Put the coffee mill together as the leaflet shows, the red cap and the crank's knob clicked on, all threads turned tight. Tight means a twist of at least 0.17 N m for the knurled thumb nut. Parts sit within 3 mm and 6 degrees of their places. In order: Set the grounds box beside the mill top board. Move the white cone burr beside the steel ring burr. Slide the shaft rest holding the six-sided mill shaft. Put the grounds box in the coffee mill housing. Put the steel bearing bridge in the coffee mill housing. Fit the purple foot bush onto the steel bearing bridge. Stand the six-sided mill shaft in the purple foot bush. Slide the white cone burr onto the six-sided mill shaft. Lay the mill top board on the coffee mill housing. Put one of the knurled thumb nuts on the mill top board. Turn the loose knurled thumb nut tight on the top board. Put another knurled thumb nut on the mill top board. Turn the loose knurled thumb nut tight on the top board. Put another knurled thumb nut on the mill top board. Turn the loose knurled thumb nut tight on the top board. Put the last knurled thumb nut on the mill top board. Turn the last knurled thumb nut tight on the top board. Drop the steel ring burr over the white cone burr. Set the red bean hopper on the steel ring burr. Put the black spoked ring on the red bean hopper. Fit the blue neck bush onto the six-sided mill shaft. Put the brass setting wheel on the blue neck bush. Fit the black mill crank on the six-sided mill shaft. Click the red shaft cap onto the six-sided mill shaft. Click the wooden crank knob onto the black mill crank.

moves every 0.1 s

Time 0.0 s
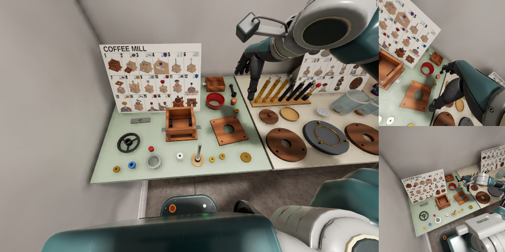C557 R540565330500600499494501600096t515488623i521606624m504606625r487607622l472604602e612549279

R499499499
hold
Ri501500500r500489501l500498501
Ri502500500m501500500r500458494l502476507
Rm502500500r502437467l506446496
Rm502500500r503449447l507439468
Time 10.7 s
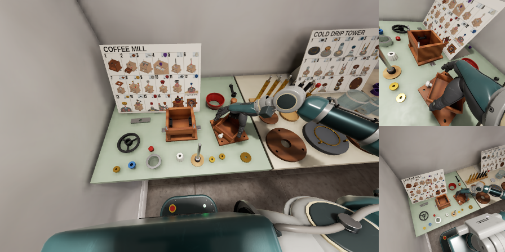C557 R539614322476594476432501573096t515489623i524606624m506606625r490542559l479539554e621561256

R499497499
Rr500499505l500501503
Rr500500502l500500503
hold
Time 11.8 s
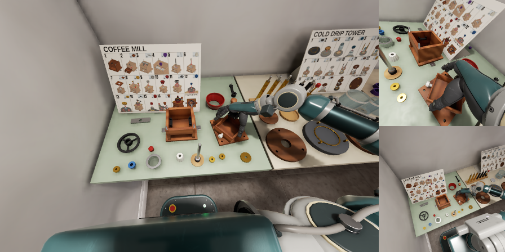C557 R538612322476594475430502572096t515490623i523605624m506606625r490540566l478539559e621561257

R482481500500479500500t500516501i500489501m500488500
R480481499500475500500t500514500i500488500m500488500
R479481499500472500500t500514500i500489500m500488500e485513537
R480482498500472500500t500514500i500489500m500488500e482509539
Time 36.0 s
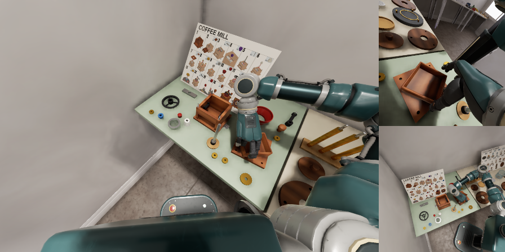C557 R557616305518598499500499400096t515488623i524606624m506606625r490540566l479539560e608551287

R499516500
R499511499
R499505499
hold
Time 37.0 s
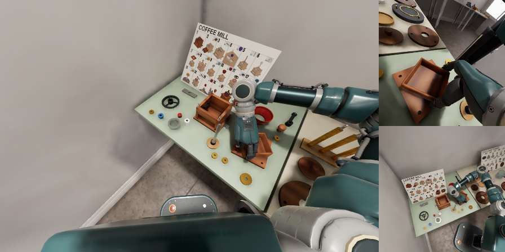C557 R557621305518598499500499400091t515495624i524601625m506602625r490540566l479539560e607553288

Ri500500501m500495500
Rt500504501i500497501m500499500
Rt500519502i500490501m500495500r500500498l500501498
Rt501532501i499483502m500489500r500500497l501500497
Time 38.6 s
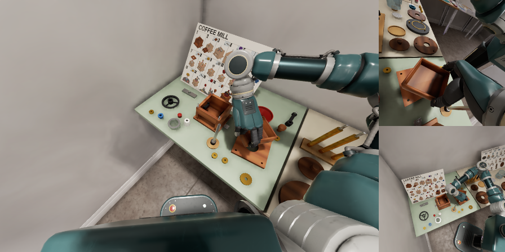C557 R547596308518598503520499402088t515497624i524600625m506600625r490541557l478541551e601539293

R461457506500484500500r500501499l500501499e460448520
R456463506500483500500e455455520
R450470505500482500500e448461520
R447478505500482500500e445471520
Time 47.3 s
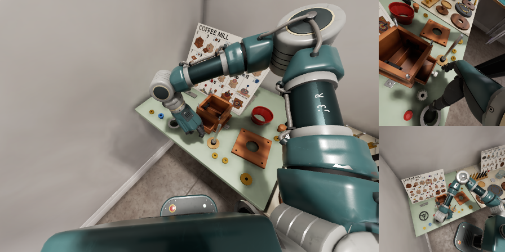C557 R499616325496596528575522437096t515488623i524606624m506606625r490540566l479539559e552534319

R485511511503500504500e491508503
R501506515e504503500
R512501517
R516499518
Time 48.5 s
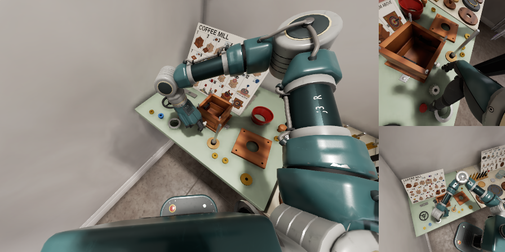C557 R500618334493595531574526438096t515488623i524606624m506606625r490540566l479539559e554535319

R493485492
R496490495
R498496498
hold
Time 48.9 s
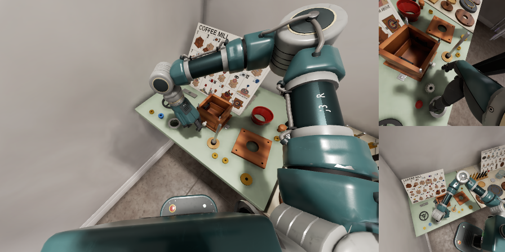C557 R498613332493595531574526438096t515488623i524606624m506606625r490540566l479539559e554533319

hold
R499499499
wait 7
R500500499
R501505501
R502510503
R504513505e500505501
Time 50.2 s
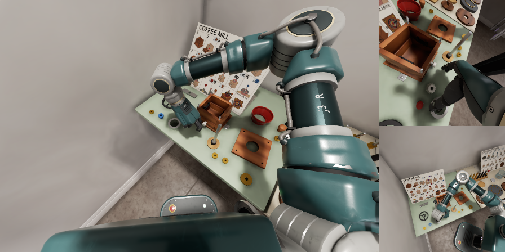C557 R499615332493595531574526438096t515488623i524606624m506606625r490540566l479539559e554534319

R505512505
R505507505
R504503504
R503500504
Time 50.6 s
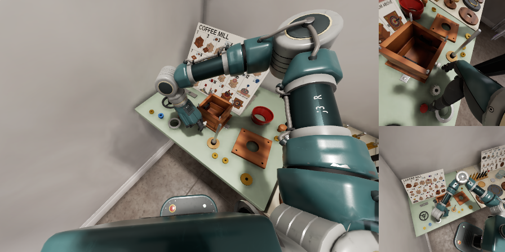C557 R501619335493595531574526438096t515488623i524606624m506606625r490540566l479539559e555535319

R502500503
hold
R499499499
R496497494
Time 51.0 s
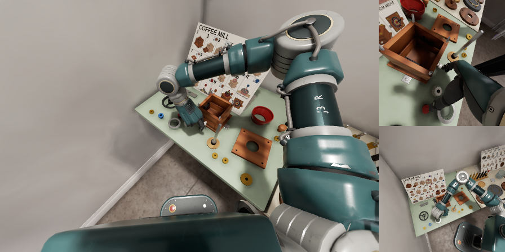C557 R502619336493595531574526438096t515488623i524606624m506606625r490540566l479539559e555536319

R492495490
R491489489
R492485491
R495487494
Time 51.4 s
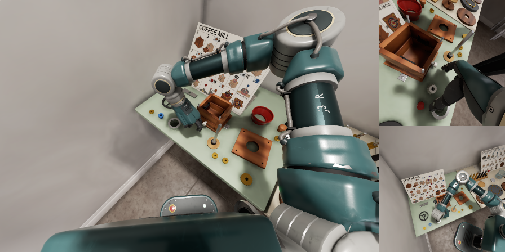C557 R499616333493595531574526438096t515488623i524606624m506606625r490540566l479539559e554534319

R497493496
hold
hold
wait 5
Ri499500500m500495500
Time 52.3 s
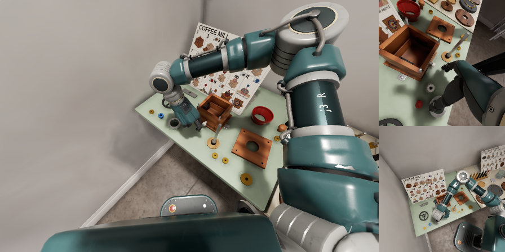C557 R498613332493595531574526438096t515488623i524606624m506606625r490540566l479539559e554533319

Ri496500500m499471496
Ri494500500m499447477
Ri493500499m500447460
Rm500468455
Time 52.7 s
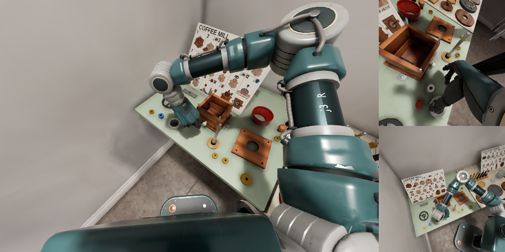C557 R498613332493595531574526438074t515488623i517605624m505549595r490540566l479539559e554533319

Rm500489475
Ri499500500m501498488
Rm500500496
hold
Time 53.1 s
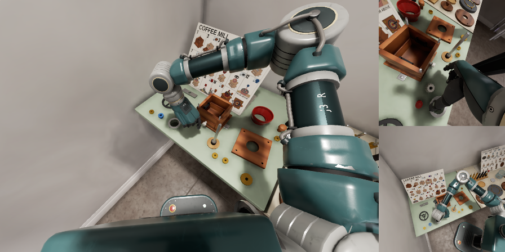C557 R498613332493595531574526438071t515488623i515606624m506544575r490540566l479539559e554533319

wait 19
Rt500507502i500492502
Rt500513502i500486502
Rt500515500i500483497
Rt500512496i500488493
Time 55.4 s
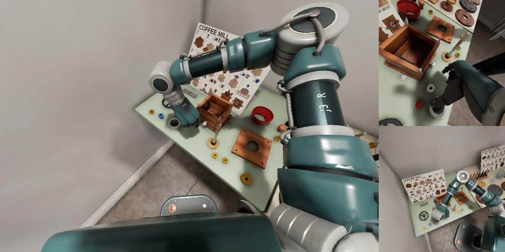C557 R498613332493595531574526438052t516500625i515591625m506544575r490540566l479539559e554533319

Rt500509491i500489486
Rt500511484i501489486
Rt500510486i501490490
Rt500511490i500497495
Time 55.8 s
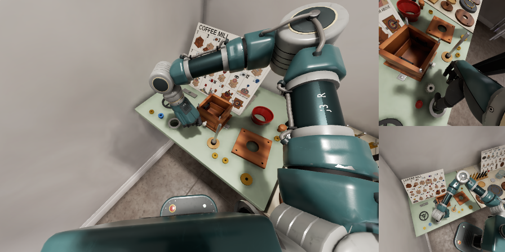C557 R498613332493595531574526438031t516514610i516576609m506544575r490540566l479539559e554533319

Rt500504497i500498499
Rt500503499i500498500
Rt500502499i500497499
Rt501511497i502489496m501500497r500500498l500501498
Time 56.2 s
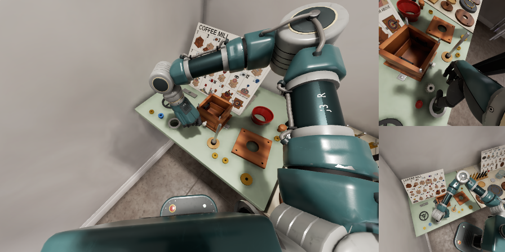C557 R498613332493595531574526438024t516520606i516573607m506544575r490540566l479539559e554533319

Rt500501500i500499500m501500500r500499500l500501500
Rt501507498i501492498m500500498r500500499l500500499
Rt500496501i499505502m500500501r500500501l500500501
hold
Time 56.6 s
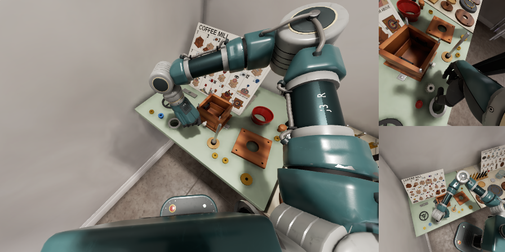C557 R498613332493595531574526438014t516526605i518567606m506544573r490540565l478539559e554533319

hold
hold
hold
R499500505500509500500
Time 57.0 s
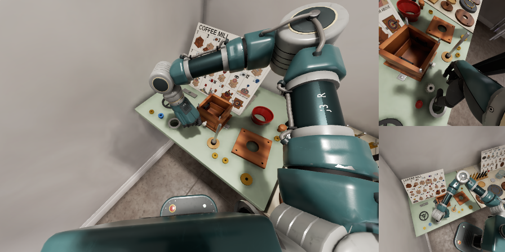C557 R498613332493595531574526438021t516522606i517572607m506544574r490540566l478540559e554533319

R499501511499518500500e497504502
R499502516498527500500e494507503
R499502518498532500500e496509503
R500502518498535500500e497511503
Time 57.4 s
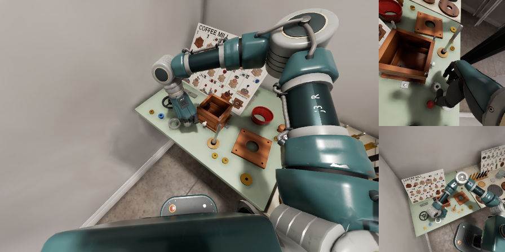C557 R499614338503596529548524416021t516522606i517572607m506544574r490540566l478540559e552536320

R500502518498536500500e500511502
R499503517498536501500e501512502
R499503516498536502500e503511502
R499502515498535502500e505510501
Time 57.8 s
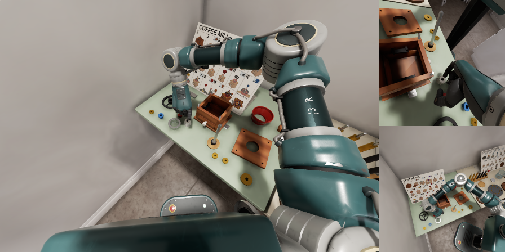C557 R499615345516597521500521402021t516522606i517572607m506544574r490540566l478540559e553540320

R500502515499535502500e508509500
R500503514499535502500e509509500
R500502514499536502500e511507499
R499502514499536502500e512506498
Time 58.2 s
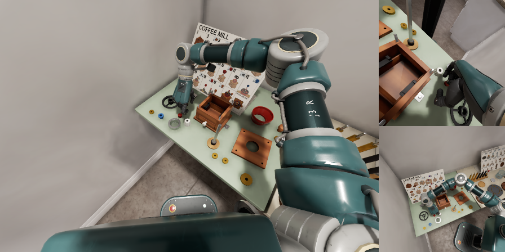C557 R499616351521597509452518414021t516522606i517572607m506544574r490540566l478540559e556543320

R500502514500536502500e515504497
R500502513500535503500e518505496
R501502513501535503500e520504495
R500503513501535502500e518500494
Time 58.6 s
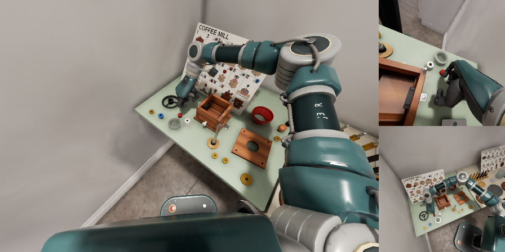C557 R500617356520598498416516449021t516522606i517572607m506544574r490540566l478540559e563544318

R500502513501536502500e517496494
R500502512501536502500e517494493
R501502512502536503500e517493493
R500502513502535502500e513491493
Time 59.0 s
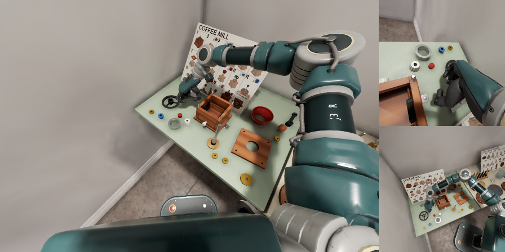C557 R500619362514599490401514497021t516522606i517572607m506544574r490540566l478540559e570541315

R500502513502535502500
R500502512502536502500e507489495
R501502512502536501500e505488495
R501501512503536501500e501488497
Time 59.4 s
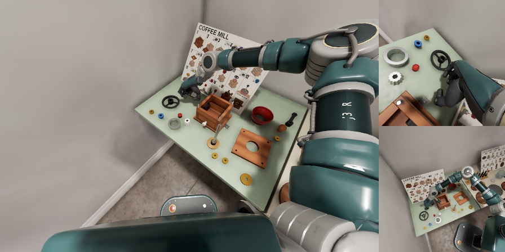C557 R500620367506599488412511546021t516522606i517572607m506544574r490540566l478540559e573536313

R499501512503535501500e491481499
R498502511503534501500e477471501
R499502510502532500500e468467501
R500501510502531500500e471477502
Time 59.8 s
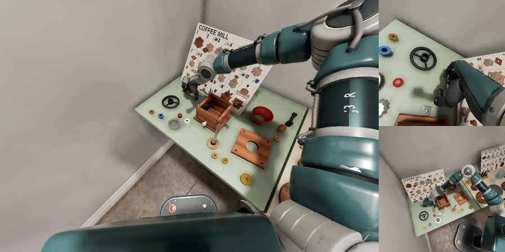C557 R500621373500599490443508582021t516522606i517572607m506544574r490540566l478540559e566525313

R500502511502531500500e482494504
R500502512502532499500e492511507
R499503513502534499500e496522509
R499502515503536499500e495529511
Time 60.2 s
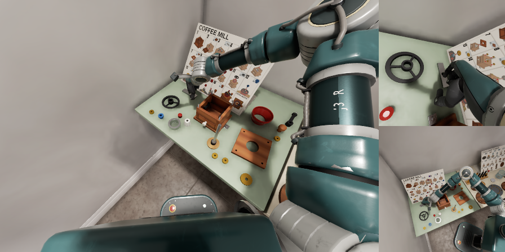C557 R500622378498600493484507599021t516522606i517572607m506544574r490540566l478540559e561527315

R499502516503536498500e490532512
R499503516502536498500e479527512
R499504516501536498500e468519511
R498504516502534498500e465516509
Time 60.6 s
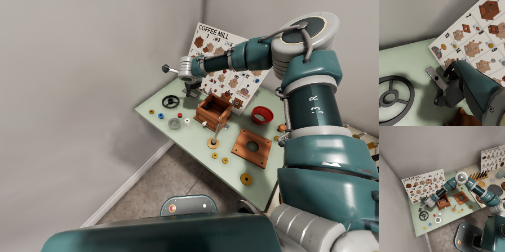C557 R500623385498600497535504594021t516522606i517572607m506544574r490540566l478540559e554537319

R498505514501527498500e472523508
R499506509501520498500e483529506
R500506504500511499500e491523504
R500505500500505499500e497514501
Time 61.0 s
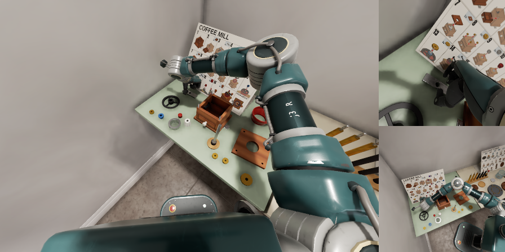C557 R500626389499600498561502579021t516522606i517572607m506544574r490540566l478540559e546546322

R500502499
hold
hold
hold
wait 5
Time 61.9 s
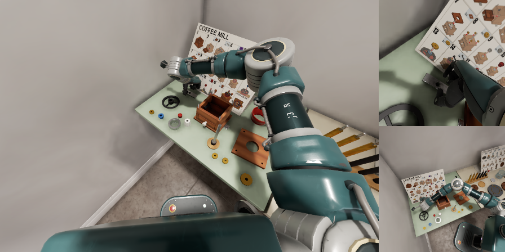C557 R500627390500600499562501578021t516522606i517572607m506544574r490540566l478540559e546548322

R500505499501501500500
R500510498
R499514498
R499513499
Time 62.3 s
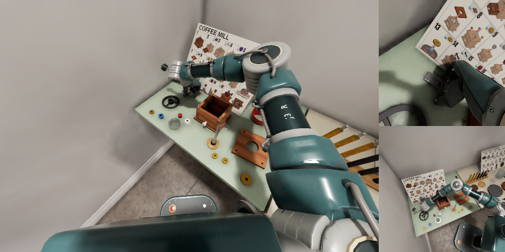C557 R500631389500600499563501578021t516522606i517572607m506544574r490540566l478540559e545550322

R499510499
R499506499
hold
hold
Rt500502500i500498501
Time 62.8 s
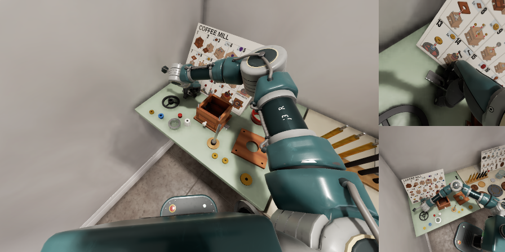C557 R500633390500600500563500578021t516522606i517572607m506544574r490540566l478540559e545552322

Rt501505500i501496501
hold
Ri501496500
Ri500496500
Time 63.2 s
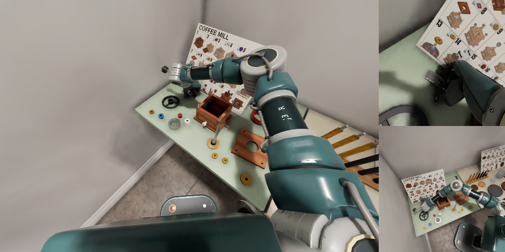C557 R500633390500600500563500578014t517526606i518568607m506544574r490540566l478540559e545552322

Rt500496500i500496500
Ri500496501
Rt499500500i500500501
Rt500505499i500498499m500500498r500500498l501500498
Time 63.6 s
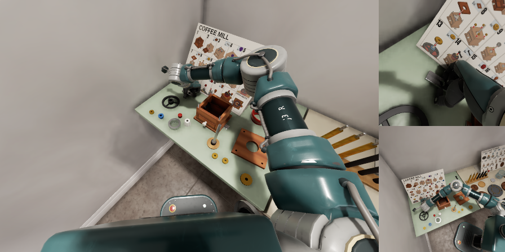C557 R500633390500600500563500578015t517524606i518565607m506544574r490540566l478540559e545552322

Rt500507499i500498499m500500497r500500497
Ri501497499m500500497l501500497
Ri501496499m500500497r500500497
Rm500500497r500500497l501500498
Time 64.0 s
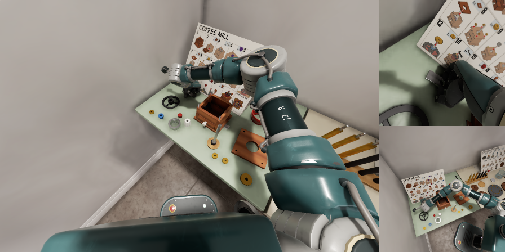C557 R500633390500600500563501578012t517528606i518565607m507544570r490540562l479540556e545552322

Rt500504499m500500497l500500498
Rm500500497r500500497l500500498
Rm500500497l500500498
hold
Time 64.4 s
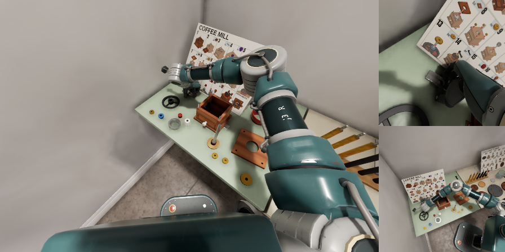C557 R500633390500600499563501578011t517528606i518565607m507544566r490540559l479540554e545552322

R500498499m500500497r500501498l500501498
R501487496
R502473492
R505458483501501500500i500495498m500501498r499501499l500501499
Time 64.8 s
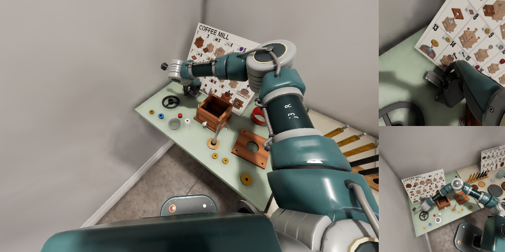C557 R501629388500600499563501578011t517528606i518565607m507544564r490541558l479541552e547549322

R510453473
R514455464
R515460458r500501499
R516465454499501500500e533474485
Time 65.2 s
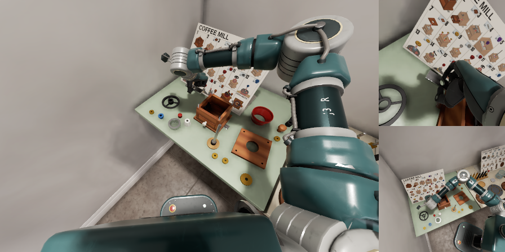C557 R506609373499600500564500577012t517528606i517565607m507545562r490542557l478541551e560537318

R517469451e531476484
R518475448499501500500e531481483
R519481447499501500500e531484482
R519489445e529490483
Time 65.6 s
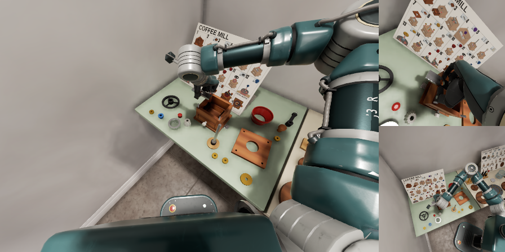C557 R514600352499600500565501576012t517528606i517565607m507545562r490542556l478541551e573528311

R519496446499501500500e526495484
R515504455e520500489
R510508467e513503494
R505509482e506504498
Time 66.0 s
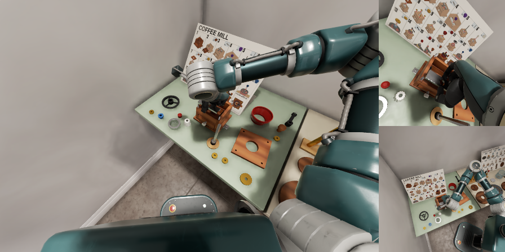C557 R519601336498600500565501576012t517528606i517565607m507545562r490542556l478541551e581527307

R501507493
R499504498
R499501499499500500500
hold
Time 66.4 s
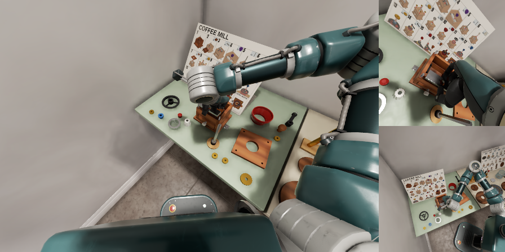C557 R520603335499600499565502576012t517528606i517565607m507545562r490542556l478541551e581528307

hold
hold
R498505499500499500500
R498511498
R499514498
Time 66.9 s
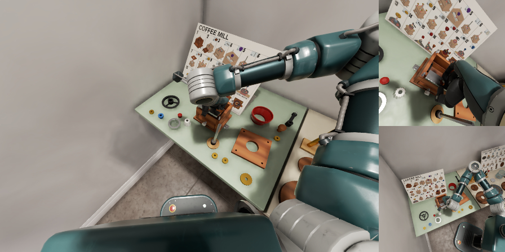C557 R520605335498600498564502576012t517528606i517565607m507545562r490542556l478541551e581529307

R499513498
R499510499
R499506499
hold
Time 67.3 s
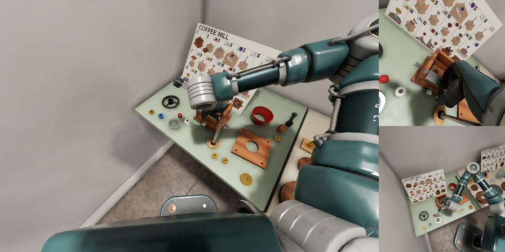C557 R520610335499600498564502576012t517528606i517565607m507545562r490542556l478541551e580532308

R499500499
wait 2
Rt500501499i500497499
Rt500500501i500499500
R499499499t500499500i500501500
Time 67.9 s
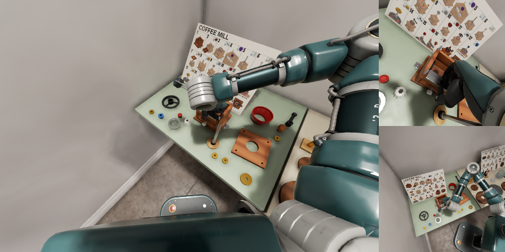C557 R520610335498600498564502576013t517528607i517565608m507545562r490542556l478541551e580532309

R499497499t500498500i500502500
R499493499t500497500i500503500
R499488499t500497500i500503500
R499485499t499496500i499504500m500499504r500500503l500499501
